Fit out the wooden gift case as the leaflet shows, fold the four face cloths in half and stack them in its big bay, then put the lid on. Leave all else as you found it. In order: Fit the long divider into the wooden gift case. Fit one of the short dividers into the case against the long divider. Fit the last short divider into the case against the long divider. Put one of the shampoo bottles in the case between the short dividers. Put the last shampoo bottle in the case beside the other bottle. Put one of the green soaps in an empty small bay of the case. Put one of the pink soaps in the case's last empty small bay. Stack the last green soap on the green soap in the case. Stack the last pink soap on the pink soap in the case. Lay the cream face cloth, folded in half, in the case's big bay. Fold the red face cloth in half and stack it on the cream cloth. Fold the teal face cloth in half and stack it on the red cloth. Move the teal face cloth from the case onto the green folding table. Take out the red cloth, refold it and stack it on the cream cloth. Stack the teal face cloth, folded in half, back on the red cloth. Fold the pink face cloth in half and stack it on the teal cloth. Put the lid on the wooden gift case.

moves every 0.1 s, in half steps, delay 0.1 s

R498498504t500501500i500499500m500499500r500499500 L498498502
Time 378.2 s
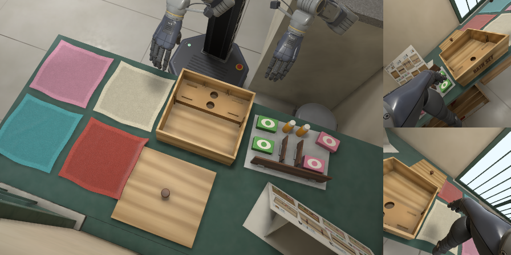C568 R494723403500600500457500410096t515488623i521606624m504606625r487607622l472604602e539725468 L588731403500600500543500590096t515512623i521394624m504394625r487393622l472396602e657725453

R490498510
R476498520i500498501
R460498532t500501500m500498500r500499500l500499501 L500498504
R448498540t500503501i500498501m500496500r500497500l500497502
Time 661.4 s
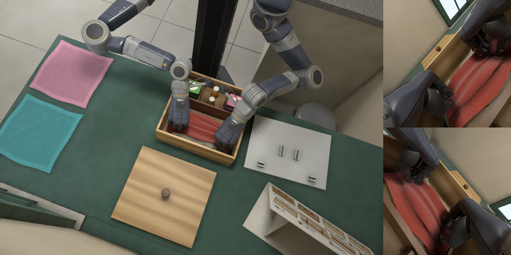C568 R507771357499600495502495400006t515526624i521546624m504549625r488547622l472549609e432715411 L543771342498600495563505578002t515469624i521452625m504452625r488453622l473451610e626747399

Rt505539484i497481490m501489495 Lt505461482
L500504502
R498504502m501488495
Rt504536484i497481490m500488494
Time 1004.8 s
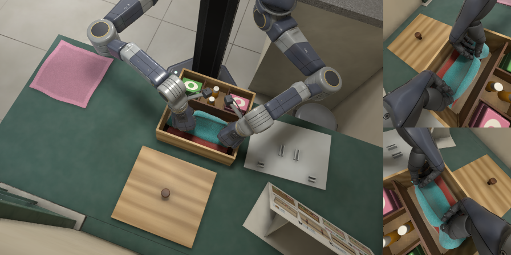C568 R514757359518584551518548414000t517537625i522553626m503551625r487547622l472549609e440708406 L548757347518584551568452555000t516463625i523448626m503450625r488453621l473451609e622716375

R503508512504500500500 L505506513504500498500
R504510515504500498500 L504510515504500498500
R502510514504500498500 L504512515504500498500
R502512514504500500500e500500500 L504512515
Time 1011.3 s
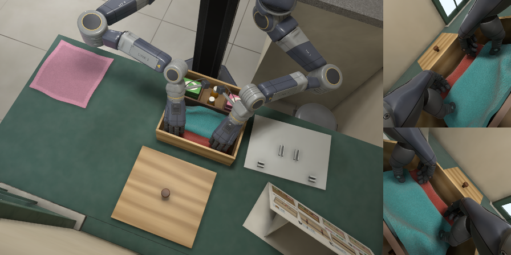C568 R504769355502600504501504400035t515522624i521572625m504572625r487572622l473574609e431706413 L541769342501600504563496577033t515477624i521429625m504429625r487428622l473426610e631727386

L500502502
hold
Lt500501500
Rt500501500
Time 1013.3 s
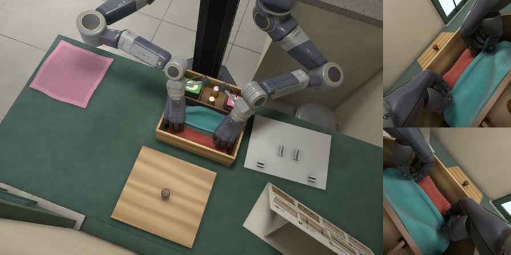C568 R504769359501600504501504400005t516536625i521557626m504554626r487550622l472551610e430707414 L543769345501600504563496577000t517456621i520440625m504442624r488443622l473441610e633728389

Rt499506500i500492499m500493499 Lt501488495i500512496m501504499r500502500l500502500
Rt500508499i499491498m500493499
Rt500503499i499491498
Rt501512496i499491497m501494497
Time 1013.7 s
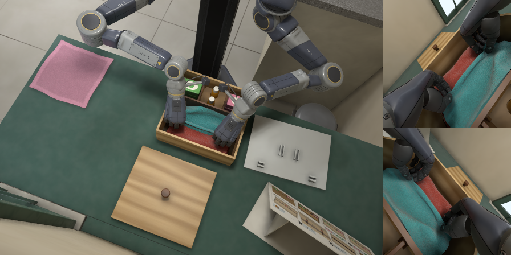C568 R504769359501600504501504400002t515535626i522554627m503551627r487547622l473549610e430707414 L543769345501600504563496577000t517456621i521440625m504443624r488445622l473443610e633728389

Rt502522493i498486495m501492496 Lm500504498r500501500
Rt503530488i498483493m501491495
Ll500501500
Rm502490495
hold
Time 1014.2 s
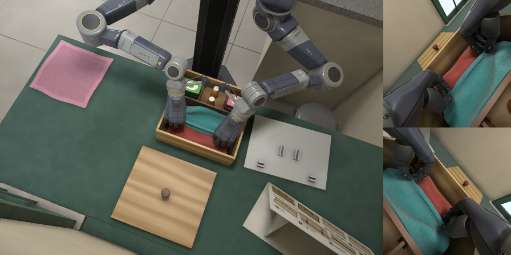C568 R504769359501600504501504400000t516537625i523553627m503551627r487547622l473549610e430707414 L543769345501600504563496577000t517456621i521440625m504443624r488446622l473444610e633728389

hold
R500496502 L502494502
R500490502498500500500 L502488502498500502500
R500484504 L500484502
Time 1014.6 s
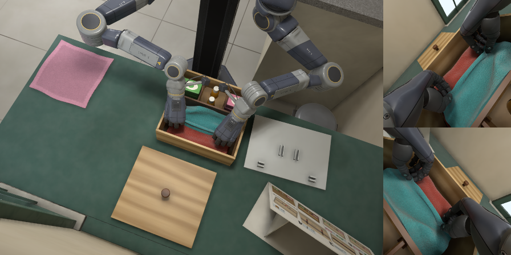C568 R504768359501600504501504400000t516538625i524553627m504551627r487547622l473549610e430706414 L543768345501600504563497577000t517456621i521440625m504443624r488446622l473444610e633728389

R500482504 L500482504
R500482504498500500500 L500480504498500500500e501484494
R500480504 L500480504
R502478504 L502480504
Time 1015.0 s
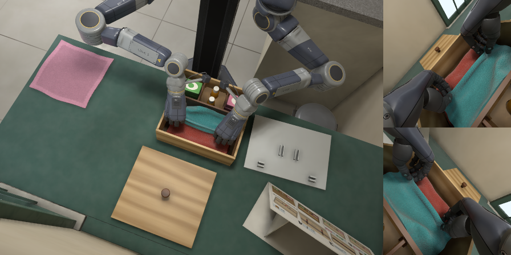C568 R504764359501600503501503400000t516538625i524553627m504551627r487547622l473549610e430705414 L543764345501600503563498578000t517456621i521440625m504443624r488446622l473444610e633725389

R502480504498498502500 L501480506
R502480504e500484498 L502480504498500500500
R502480504e500484498 L500480504
R502484504e500490500 L500484504e498492496
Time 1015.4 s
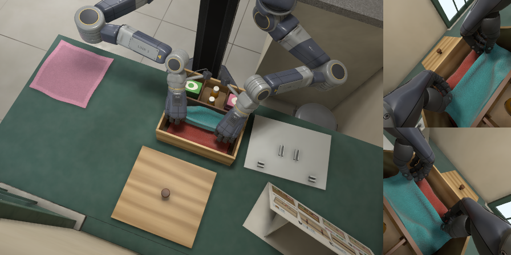C568 R504760359501600502502502400000t516538625i524553627m504551627r487547622l473549610e430701414 L543760346501600502563498578000t517456621i521440625m504443624r488446622l473444610e634723388

R500488504 L500488504e500496496
Le500496496
hold
hold
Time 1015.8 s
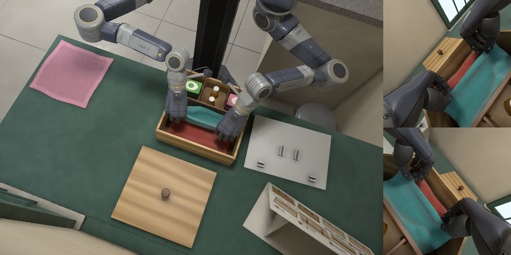C568 R504759360501600502502502400000t516538625i524553627m504551627r487547622l473549610e430701414 L543759346501600502563498578000t517456621i521440625m504443624r488446622l473444610e634722388

L500498502
R500498502 L500496502
R502490502 L500488504
R502480504498502500500 L502480504498500502500
R501468506 L503470506
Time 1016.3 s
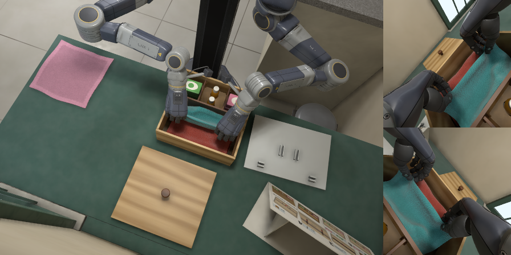C568 R505757360501600501501501400000t516538625i524553627m504551627r487547622l473549610e430700414 L543756346500600501563499578000t517456621i521440625m504443624r488446622l473444610e634721388

R503460506 L503462506
R503458506498500502500e504474498 L501458506498500500500
R503456506e506470499 L501456506
R504456504e504472500 L504456504
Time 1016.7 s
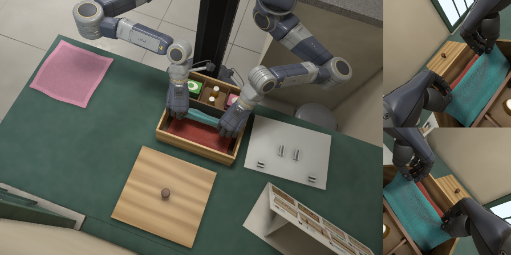C568 R505748361500600500501500400000t516538625i524553627m504551627r487547622l473549610e430695414 L544748347500600500563500578000t517456621i521440625m504443624r488446622l473444610e635717387

R504456502 L504454502
R502454500 L504454500
R502456500 L502456500
R502458500 L502458502e501474494
